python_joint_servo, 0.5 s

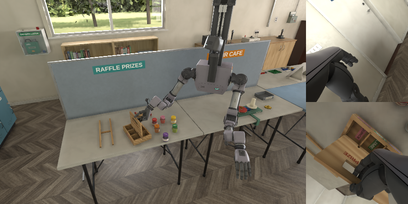R joints 9 27 112 -4 -81 -139, 535 -517 936, 80 -59 -6, -5 3 -100, 14, tips 15 33 124, 22 62 125, 5 62 125, -12 43 56, -28 40 51. L joints 31 -2 78 -16 -48 8, 715 292 869, 41 16 -90, -90 -7 -42, 96, tips 15 12 123, 26 -105 124, 5 -106 125, -16 -106 122, -40 -102 103. Torso joints 373. Base. Camera 1559 121 1789, -78 -36 -50, -41 91 -2
right.servo_j([0.153, 0.471, 1.955, -0.075, -1.421, -2.429])
right.gripper.move(0.014)
right.move_thumb(0.015, 0.033, 0.124)
right.move_index(0.022, 0.062, 0.125)
right.move_middle(0.005, 0.062, 0.125)
right.move_ring(-0.012, 0.043, 0.056)
right.move_little(-0.028, 0.040, 0.051)
left.servo_j([0.536, -0.037, 1.363, -0.280, -0.832, 0.133])
left.gripper.move(0.096)
left.move_thumb(0.015, 0.012, 0.123)
left.move_index(0.026, -0.105, 0.124)
left.move_middle(0.005, -0.106, 0.125)
left.move_ring(-0.016, -0.106, 0.122)
left.move_little(-0.040, -0.102, 0.103)
torso.move(0.373)
base.move(0.000, 0.000, 0.000)

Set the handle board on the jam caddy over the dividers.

right.servo_j([0.135, 0.459, 1.934, -0.090, -1.383, -2.423])
right.gripper.move(0.000)
right.move_thumb(0.017, 0.044, 0.121)
right.move_index(0.021, 0.053, 0.122)
right.move_middle(0.005, 0.055, 0.122)
right.move_little(-0.028, 0.041, 0.051)
